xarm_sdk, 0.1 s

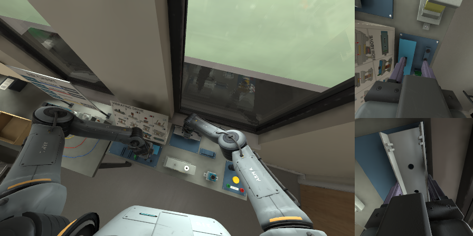R 455 -40 26, 0 0 -100, 99 -15 0, 66. L 266 206 131, 0 0 -100, -99 15 0, 46. Base. Head 8 69. Camera 215 8 967, 36 5 -93, 14 -99 0
right.set_servo_cartesian([454.5, -39.8, 26.3, 180.0, -0.2, 81.1])
right.set_gripper_position(594)
left.set_servo_cartesian([266.1, 205.6, 131.1, 180.0, -0.1, -98.4])
left.set_gripper_position(415)
base.move(0.0, 0.0, 0.0)
head.move(8.1, 68.8)

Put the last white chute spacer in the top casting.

right.set_servo_cartesian([454.4, -40.0, 26.4, 180.0, -0.2, 81.1])
right.set_gripper_position(503)
left.set_servo_cartesian([280.7, 255.6, 117.1, 180.2, -0.2, -98.4])
base.move(-0.1, 0.2, 0.0)
